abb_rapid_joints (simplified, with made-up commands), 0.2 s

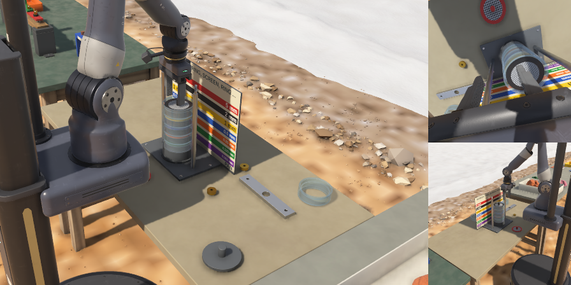R joints -19 20 116 0 44 19, 357 102 265, 1 1 -100, 1 100 1, 60. Torso joints 581. Base. Camera -381 -1077 975, 51 67 -53, 81 -58 5
MoveAbsJ [-18.7,19.8,115.5,0.2,43.9,19.1], v10, fine, tool0;
g_MoveTo 59.6;
Set_torso [580.5];
Set_base [0.0,0.0,0.0];

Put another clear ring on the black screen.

MoveAbsJ [-9.1,18.6,118.2,0.3,42.7,8.4], v300, fine, tool0;
g_MoveTo 95.1;
Set_base [0.0,0.1,0.0];
